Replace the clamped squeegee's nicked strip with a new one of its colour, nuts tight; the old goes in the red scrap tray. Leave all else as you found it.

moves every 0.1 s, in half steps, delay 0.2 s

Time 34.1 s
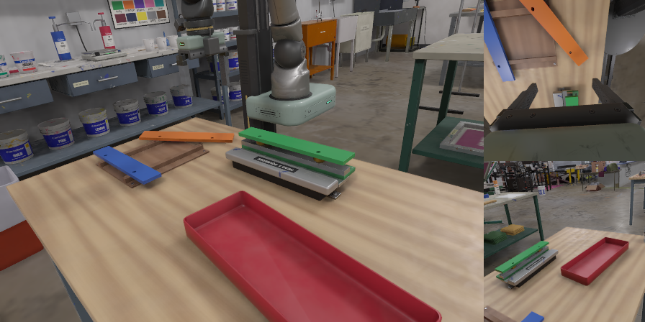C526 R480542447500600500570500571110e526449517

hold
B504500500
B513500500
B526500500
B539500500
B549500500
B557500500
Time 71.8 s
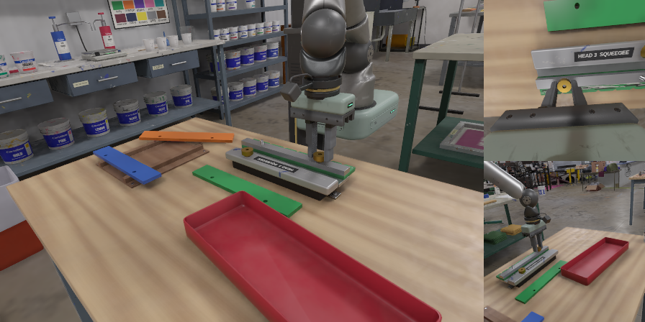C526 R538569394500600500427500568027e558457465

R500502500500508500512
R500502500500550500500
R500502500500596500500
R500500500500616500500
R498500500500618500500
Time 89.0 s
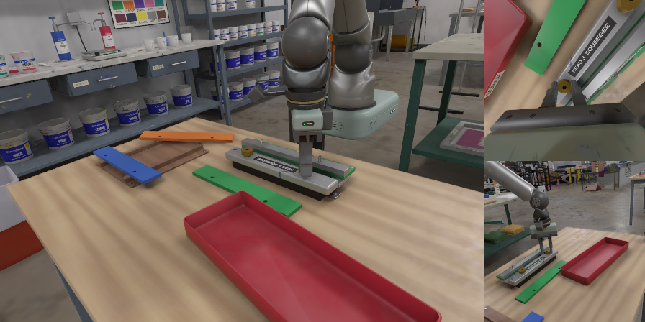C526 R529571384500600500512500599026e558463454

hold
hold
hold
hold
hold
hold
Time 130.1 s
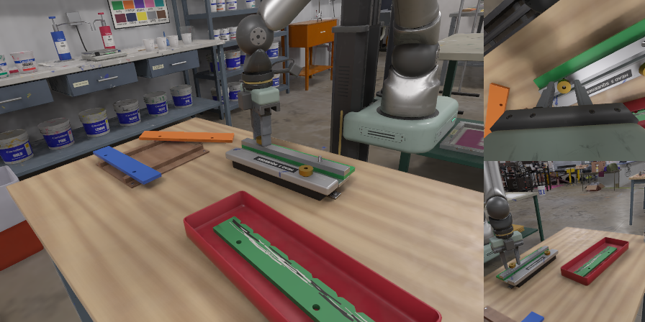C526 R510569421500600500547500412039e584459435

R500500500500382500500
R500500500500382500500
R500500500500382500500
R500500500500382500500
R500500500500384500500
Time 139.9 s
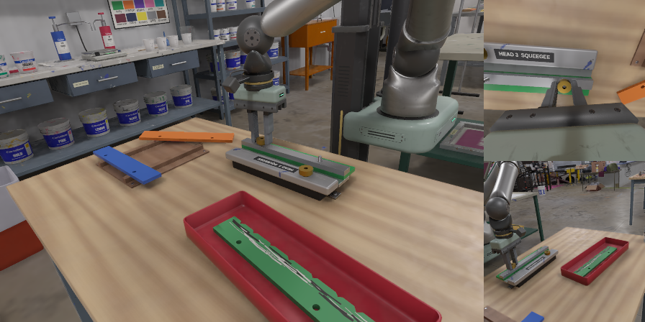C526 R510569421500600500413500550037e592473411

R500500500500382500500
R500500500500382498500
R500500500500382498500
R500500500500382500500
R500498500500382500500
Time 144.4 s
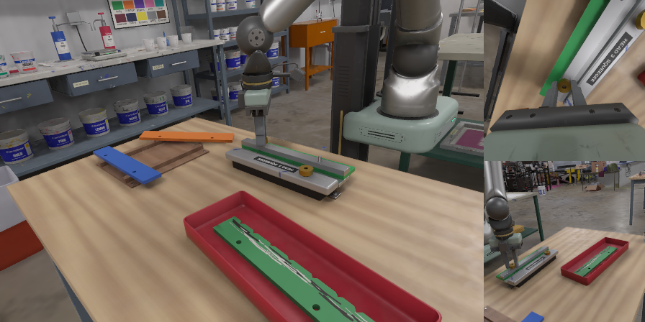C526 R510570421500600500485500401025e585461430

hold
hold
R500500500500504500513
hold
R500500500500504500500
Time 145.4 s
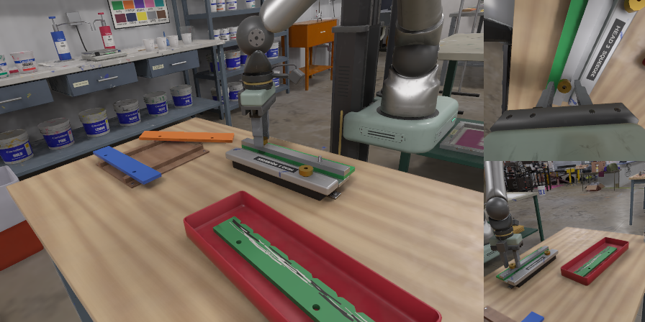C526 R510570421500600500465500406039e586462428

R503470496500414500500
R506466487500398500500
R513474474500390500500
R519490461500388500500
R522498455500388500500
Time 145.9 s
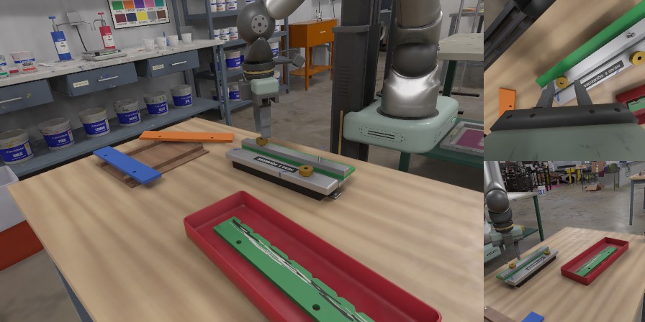C526 R511563419500600500535500406039e587458435

R524500456500388500503
R524500456500388500500
R524502456500388500500
R522502455500388500500
R522500455500388500500
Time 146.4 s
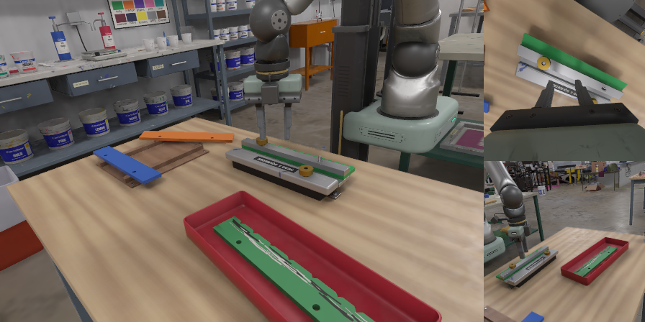C526 R518562407500600500599500486042e587455439

R524500454500390500500
R524500456500390500500
R522502455500388500500
R522502457500388500500
R521502459500388500500
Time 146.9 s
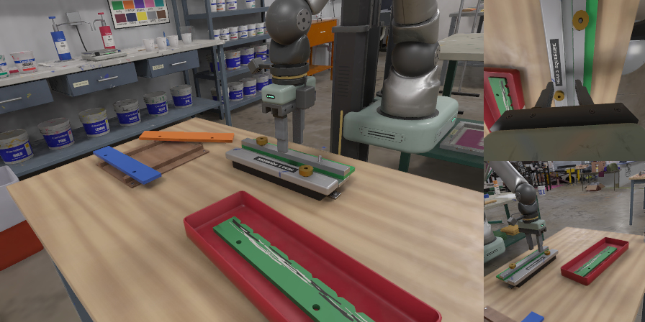C526 R524563395500600500561500580042e586455440

R518500465500392500500
R515500472500408500500
R511500482498428500500
R506500491498460498500
hold
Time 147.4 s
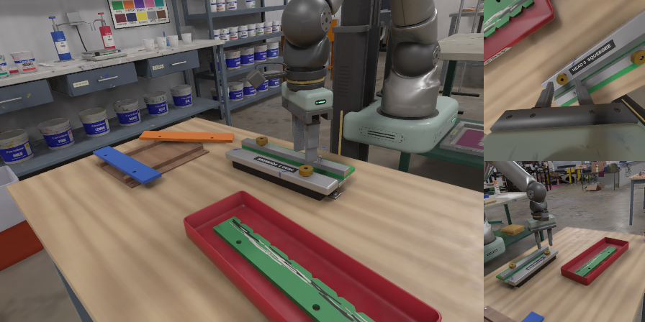C526 R529563385499600500469500595042e583457441

hold
hold
R498516500
R498534500
R500540500
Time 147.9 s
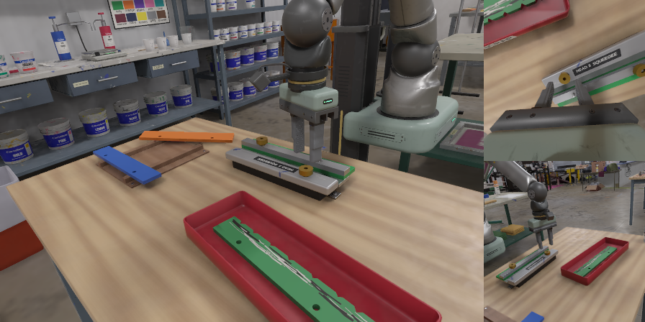C526 R530563384500600500459500591042e582457441

R500534500
R500522500
R500510500
hold
hold
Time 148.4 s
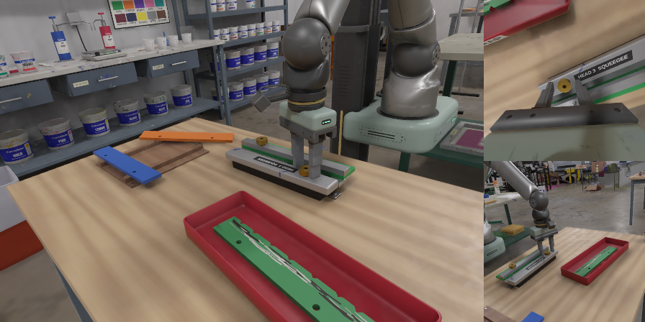C526 R529572384500600500459500591042e579460439

R500500500500500502460
R500502500500500502460
R500502498500498500460
R500502500500498500490
R500502500500500500490
R500502500500500500490
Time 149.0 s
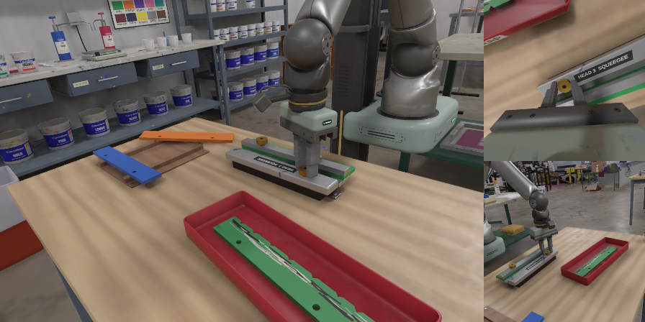C526 R529572384500600500458500591027e579460438

hold
hold
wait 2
R500478500
R504456503
R522458522
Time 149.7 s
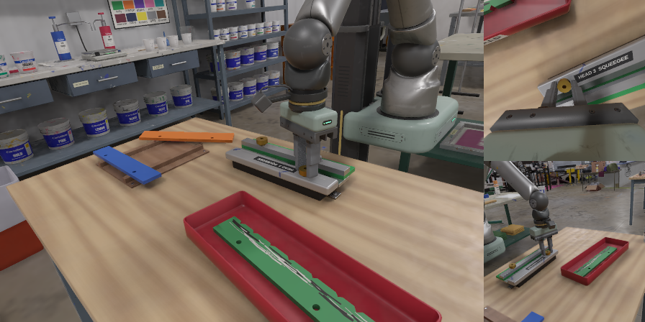C526 R530571384500600500458500591027e579460438

R540474540
R543494544
R534512537
R519512522
hold
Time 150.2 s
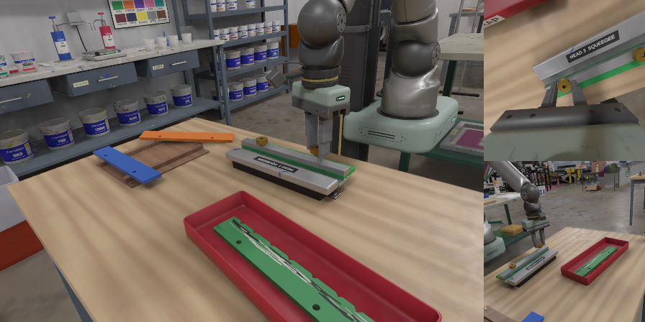C526 R537565392499600499458500591027e587453446

R500500500
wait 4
R498502500
R498506500
R500508500
R500508500
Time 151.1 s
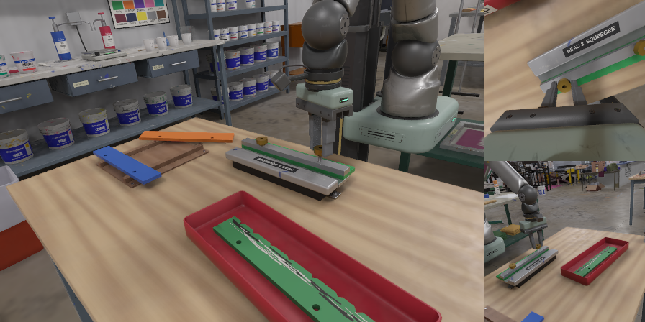C526 R539566394500600500458500591027e588452447

R500510500
R500510500
R500508500
hold
hold
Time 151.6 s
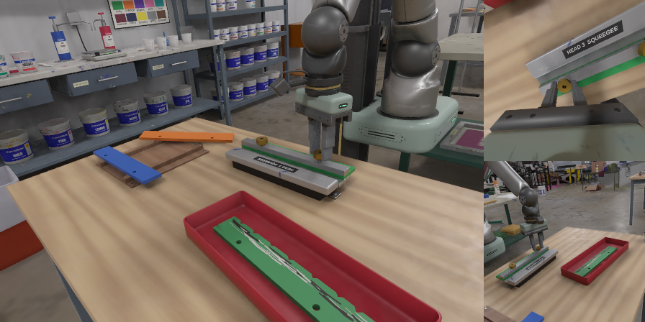C526 R538568394500600499458500591027e587453446

R502504500500528498500
R502504500500558498500
R502504500502580498500
R502504500502598498500
R502504500500606498500
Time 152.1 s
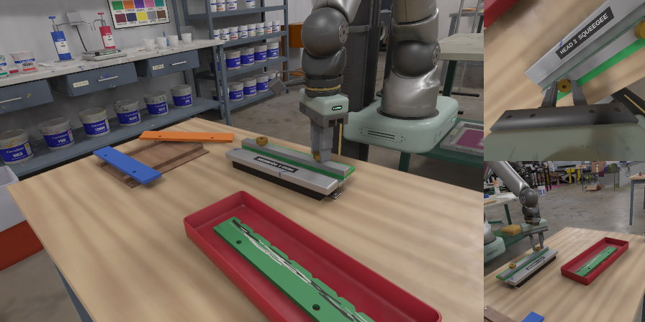C526 R538569394500600500485500599027e587453445

R500504500500608498500
R500504500502606498500
R500504500502606500500
R500504500500608500500
R500504500500608498500
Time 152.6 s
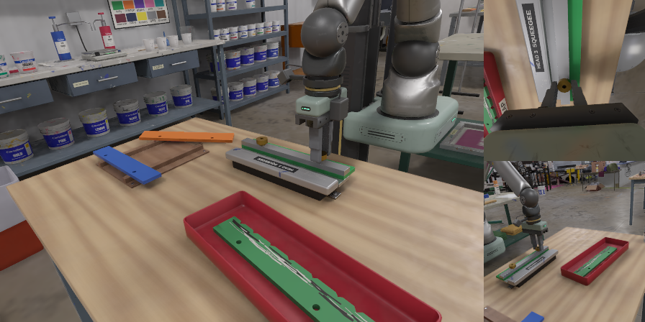C526 R538569393500600500575500567027e592453440

R500504500500606498500
R500504500500606500500
R500504500500608498500
R500504500500608498500
R500504500500608500500
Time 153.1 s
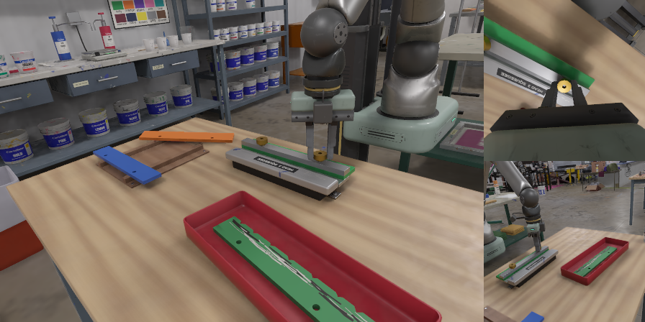C526 R538569393500600500596500473027e596454435

R500504500500608500500
R500504502500606500500
R500504502500606500500
R500504502500608500500
R500504502500608500500
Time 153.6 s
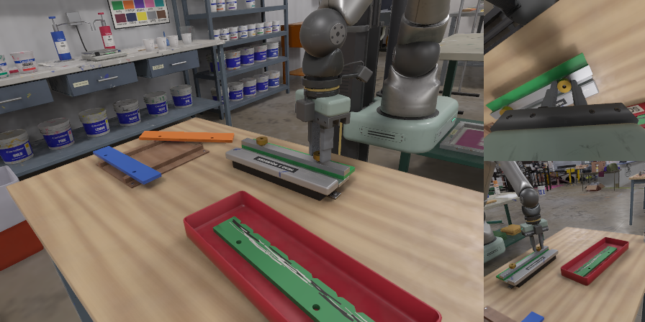C526 R538569394500600500528500404027e601456429

R500504502500608500500
R500504502500608500500
R502504502500608500500
R502504502500606500500
R502504502500606500500
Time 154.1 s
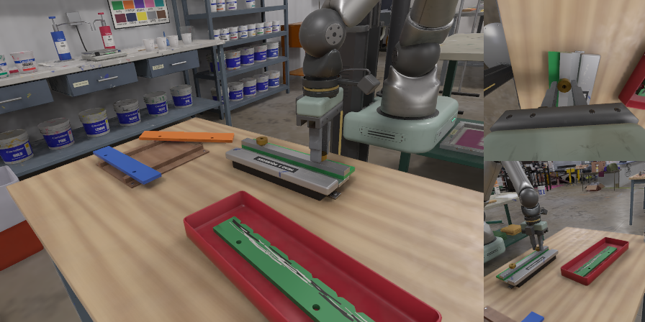C526 R538569394500600500433500426027e607459422

R502504502502608500500
R502504502502608500500
R502504500500600500500
R502504500502562500500
R502504500502522500500
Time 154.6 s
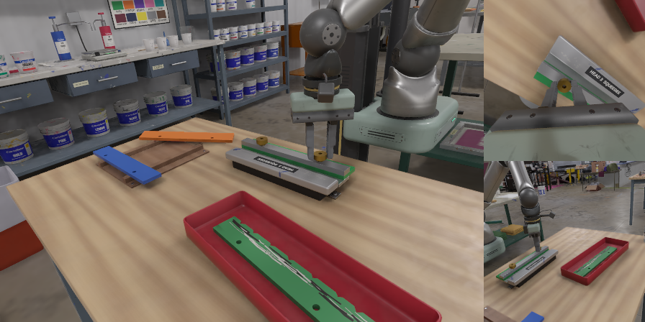C526 R538569394500600500401500516027e614465413

hold
hold
R500500500500500500500
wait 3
R500502500500450500512
R500504500500400500500
R500502500500384500500
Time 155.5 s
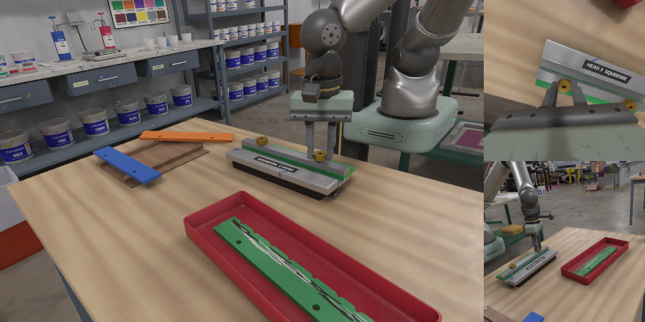C526 R538569394500600500406500534027e616467410

R500500500500384500500
R500498500500382500500
R500498500500382500500
R500500498500382500500
R500500498500382500500
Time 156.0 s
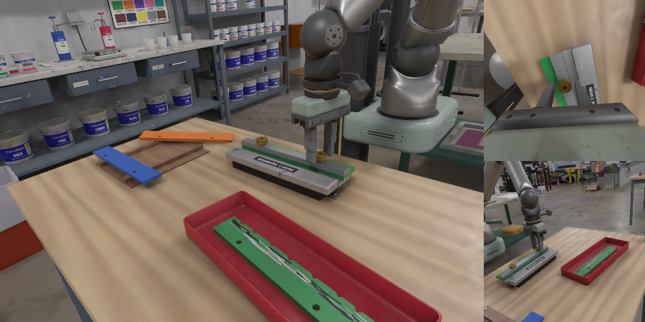C526 R538569394500600500423500436039e609460420

R500498500500382500500
R500498500500384498500
R498500500500384498500
R500500500500382500500
R500500500500382500500
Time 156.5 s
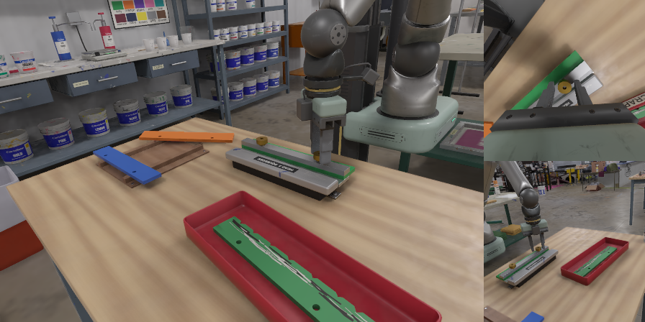C526 R538569394500600500525500403039e602456428

R500500500500384500500
R500500500500384500500
R502500500500382500500
R500502500500382498500
R500500500500382498500
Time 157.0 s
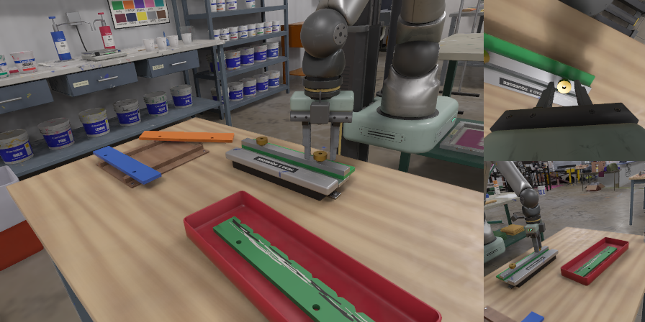C526 R538569394500600500598500479039e596454435

R500500500500384500500
R500500500498384500500
R500500500498382500500
R500500500500382500500
R500500500500382500500
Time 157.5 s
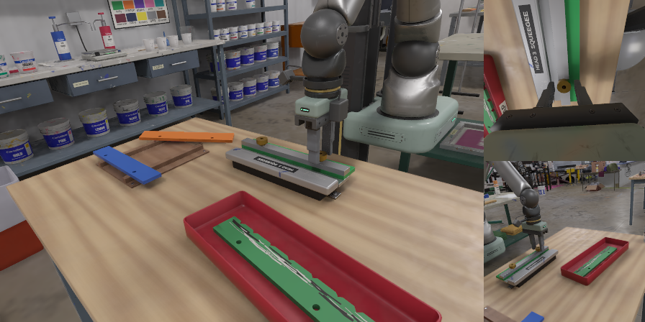C526 R538569394500600500561500579039e591453440

R498500500500398500461
R500500500500482500500
R502500500500570500500
R502500500500610500500
R502500500500620500500
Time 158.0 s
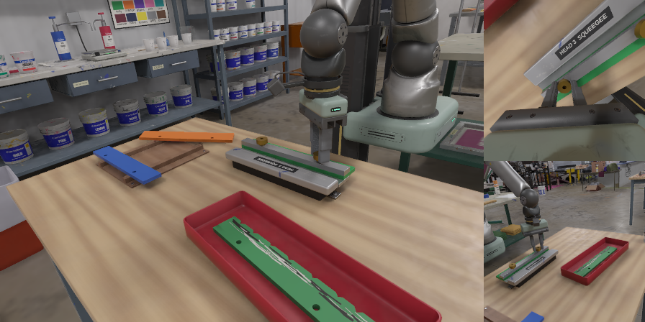C526 R538569394500600500485500599026e587453444

R502500500500620500500
R500500500500620500500
R500500500500618500500
R500500500500618500500
R500500500500618500500
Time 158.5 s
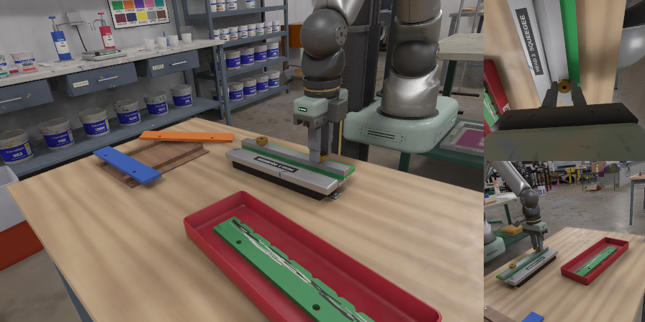C526 R538569394500600500581500559026e592454439

R500500500500618500500
R500500500500618500500
R500500500502618500500
R500500500502616500500
R500500500500616500500
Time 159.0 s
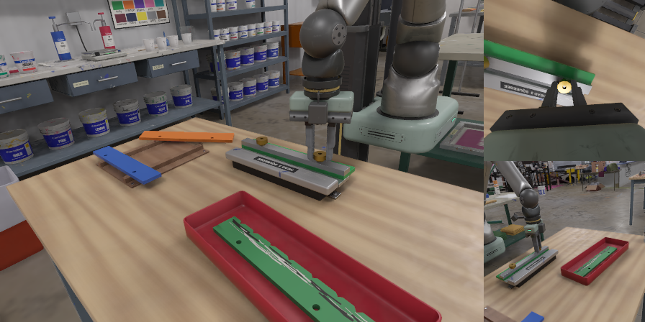C526 R538569394500600500588500452026e597455433

R500500500500618502500
R500500500500618502500
R500500500502618500500
R500500500502618500500
R500500500502616500500
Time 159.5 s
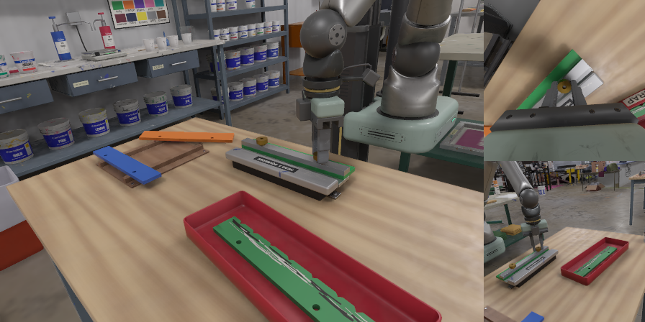C526 R538569394500600500496500400026e604457426

R500500500500616500500
R500500500502618500500
R500500500502618500500
R500500500500618500500
R500500500500610500500
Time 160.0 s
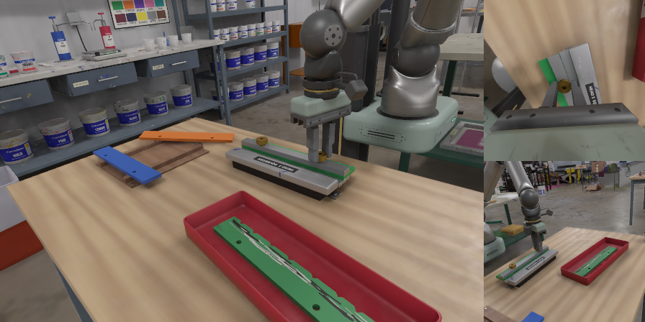C526 R538569394500600500408500460026e611462417

R500500500502568500500
hold
R500500500500502500500
hold
R500500500500492500513
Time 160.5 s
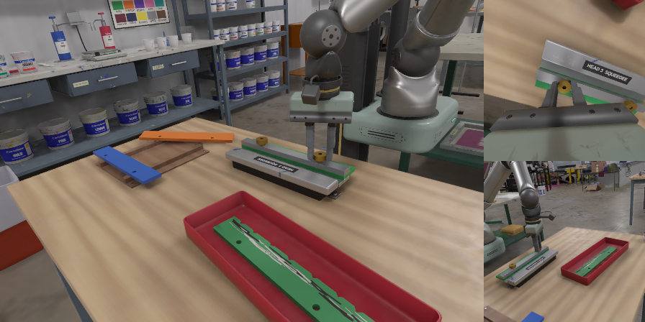C526 R538569394500600501406500534025e616468410

R500500500500450500500
R502500500500406500500
R500500502498386500500
R500500500500382500500
R500500500500382500500
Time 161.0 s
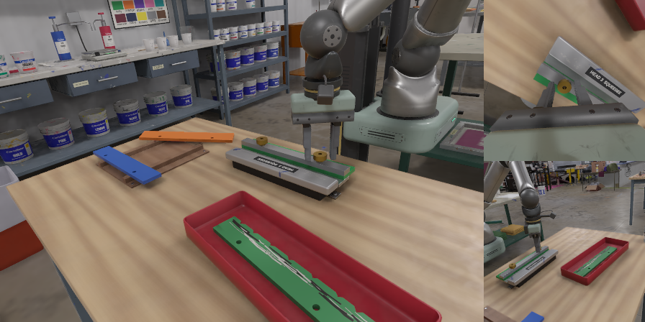C526 R538569394500600501400500498038e614465413

R500500500500382500500
R500500502500384500500
R500500500500384498500
R500500500500382498500
R500500500500382500500
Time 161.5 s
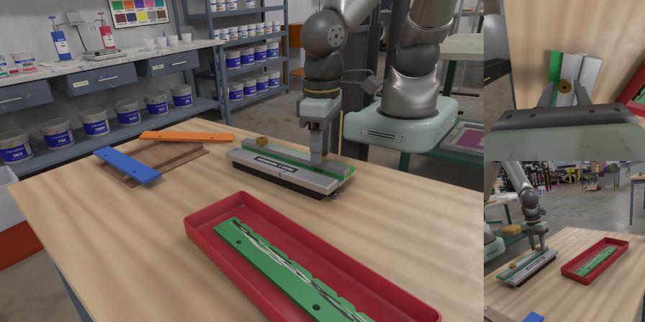C526 R538569394500600500459500409038e606458423

R500498500500382500500
R500500500500384500500
R500500500500384500500
R500500500500382498500
R500500500500382498500
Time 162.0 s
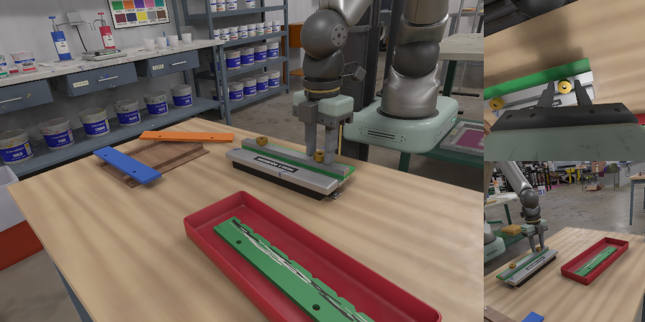C526 R538569394500600500564500423038e599455431

R500500500500382500500
R500500500498382500500
R500500500500384500500
R500500500500384500500
R502500498500382500500
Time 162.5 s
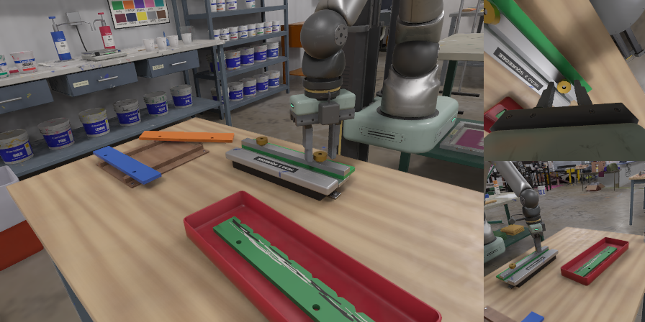C526 R538569394500600500597500525038e594454437

R500500500500382500500
R500500500500382500500
R500500500500384498500
R500498500500400500462
R500500500500482500500
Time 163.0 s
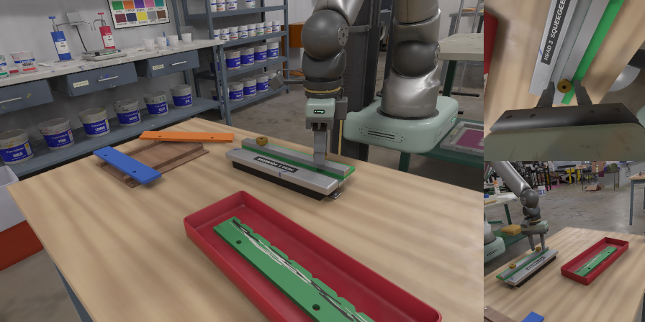C526 R538569394500600500520500598038e589453442

R500500500500570500500
R500500500498610500500
R500500500500618500500
R500500500500618500500
R500500500500618500500
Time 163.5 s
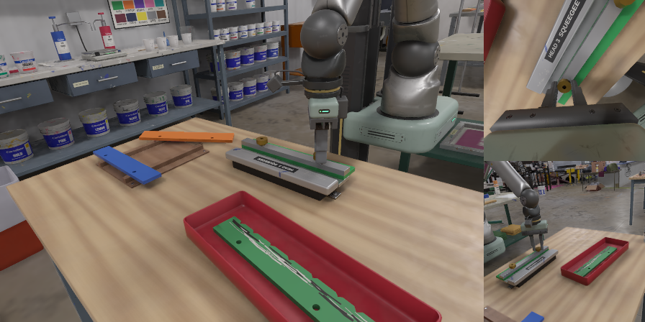C526 R538569394500600500526500596026e589453442

R500500500500618500500
R500500500500618500500
R500500500502618500500
R500500502502618500500
R500500502500618500500
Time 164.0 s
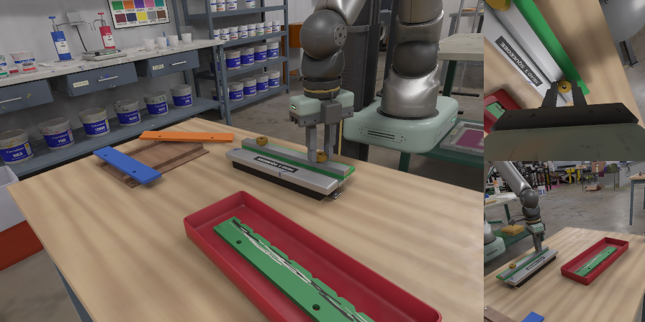C526 R538569393500600500598500518026e594454436

R502500500500618500500
R502500500502618500500
R502500500502616500500
R502500500502616500500
R502500500502618500500
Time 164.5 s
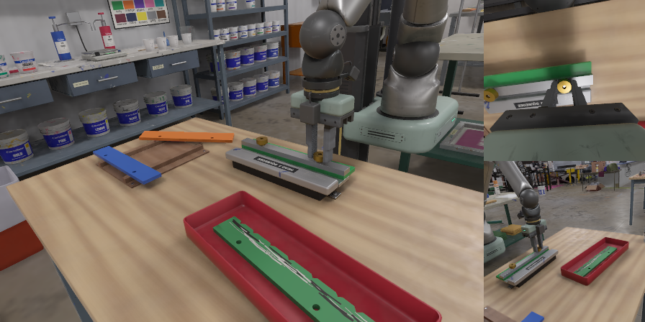C526 R538569394500600500559500419026e600456430

R502500500502618500500
R502500500502618500500
R502500500502618500500
R502500500500616500500
R502500500500616500500
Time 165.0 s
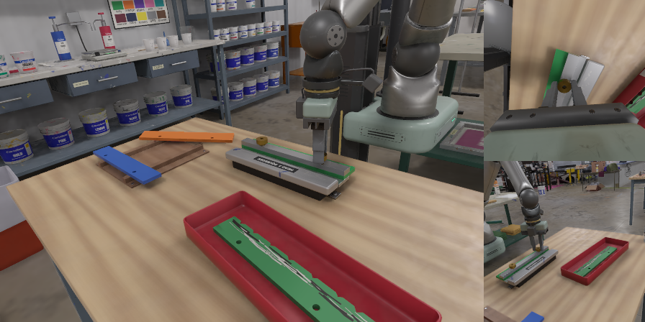C526 R538569394500600500452500412026e606459422

R502500500500618498500
R500502500500618500500
R500500500500608500500
R500500500500568500500
hold
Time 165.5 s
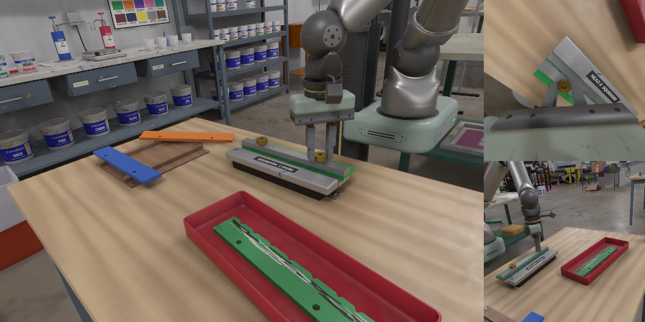C526 R538569394500600500400500504026e614465413

hold
hold
R500500500500450498513
R500500500500402498500
R500500500500384500500
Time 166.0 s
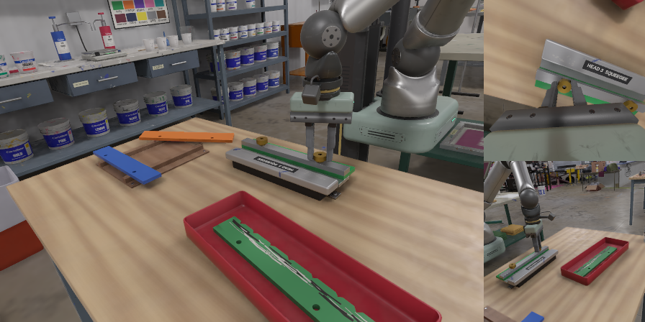C526 R538569394500600500406500534026e616467410

R502500500500384500500
R500500500500384500500
R500500500500384500500
R500500500500382500500
R500500500500384498500
